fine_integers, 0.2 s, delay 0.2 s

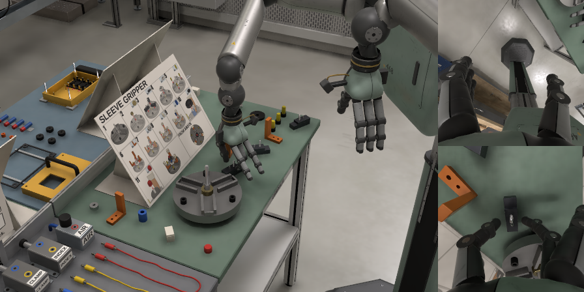R 487 -257 45, -1 2 -100, -45 89 2, 36, tips 0 -28 145, 23 103 129, 0 26 147, -23 103 129. L 310 130 400, 0 0 -100, 0 -100 0, 126, tips 0 76 145, 23 -74 147, 0 -74 147, -23 -74 147. Base. Camera 852 1096 1119, -19 -79 -59, -97 24 -1
48663,-25733,4452,7233,-30541,-363,3623,0,-2752,14456,2303,10285,12891,0,2642,14688,-2303,10284,12892,31041,12953,39960,31409,11,-29,12610,0,7575,14486,2303,-7408,14653,0,-7408,14653,-2303,-7408,14653,0,0,0

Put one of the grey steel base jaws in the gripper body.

48669,-25675,2887,7290,-30529,-415,2877,0,-2352,14556,2303,10277,12899,0,2042,14688,-2303,10276,12900,31040,12946,39961,31414,12,-31,12610,0,7575,14485,2303,-7410,14652,0,-7410,14652,-2303,-7409,14652,-3,-10,0
